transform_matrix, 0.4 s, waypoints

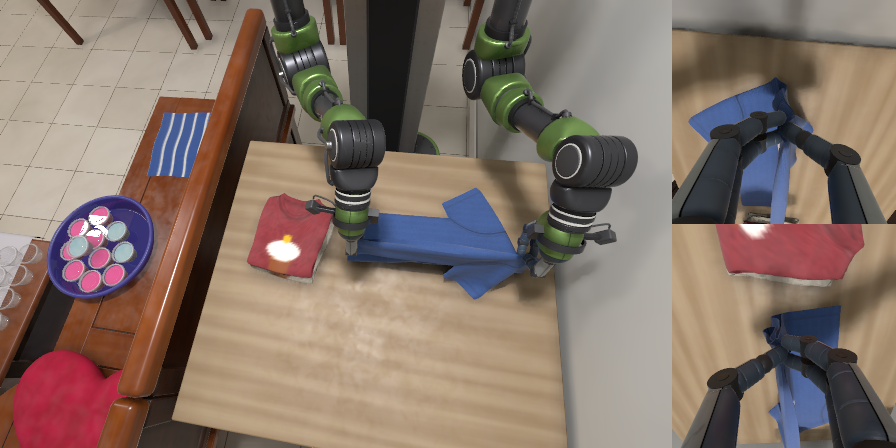R 517 11 880, 1 0 -100, -100 -5 -1, 0, tips 0 -5 141, 12 6 144, -12 6 144. L 498 347 881, 0 1 -100, 100 3 0, 0, tips 0 5 141, 12 -6 144, -12 -6 144. Camera 754 80 1559, -35 -15 -92, -20 98 -9
right matrix: 0.051 -0.999 0.006 0.517 -0.999 -0.051 0.002 0.011 -0.001 -0.006 -1.000 0.880; gripper: 0.000; thumb: 0.000 -0.005 0.141; index: 0.012 0.006 0.144; middle: -0.012 0.006 0.144
left matrix: -0.034 0.999 0.002 0.498 0.999 0.034 0.005 0.347 0.005 0.002 -1.000 0.881; gripper: 0.000; thumb: 0.000 0.005 0.141; index: 0.012 -0.006 0.144; middle: -0.012 -0.006 0.144

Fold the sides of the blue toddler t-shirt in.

right matrix: 0.051 -0.999 0.002 0.489 -0.999 -0.051 0.000 0.010 0.000 -0.002 -1.000 0.906; thumb: 0.000 0.013 0.131; index: 0.012 -0.009 0.136; middle: -0.012 -0.010 0.136
left matrix: -0.034 0.999 -0.002 0.471 0.999 0.034 0.004 0.345 0.004 -0.002 -1.000 0.907; thumb: 0.000 -0.012 0.131; index: 0.012 0.009 0.136; middle: -0.012 0.009 0.136
